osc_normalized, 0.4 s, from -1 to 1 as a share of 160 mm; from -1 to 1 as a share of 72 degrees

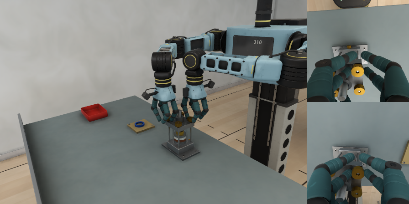R 571 -33 144, 0 0 -100, 5 -100 0, 7, tips 19 -13 129, 19 10 128, -19 18 130, -19 -18 131. L 475 29 144, 0 0 -100, 8 100 0, 6, tips 19 13 129, 19 -9 128, -19 -19 131, -19 18 131. Base. Camera 1025 622 530, -49 -79 -37, -83 55 -6

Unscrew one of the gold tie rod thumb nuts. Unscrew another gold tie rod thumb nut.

[-0.052, -0.084, -0.003, 0.000, -0.001, -0.694, 0.54, 0.000, -0.016, 0.004, 0.000, 0.025, 0.007, 0.000, 0.032, 0.012, 0.000, -0.042, 0.007, 0.055, 0.074, 0.003, 0.000, 0.001, -0.643, 0.54, 0.000, 0.016, 0.004, 0.000, -0.029, 0.004, 0.000, -0.034, 0.006, 0.000, 0.034, 0.006, 0.000, 0.000, 0.000]
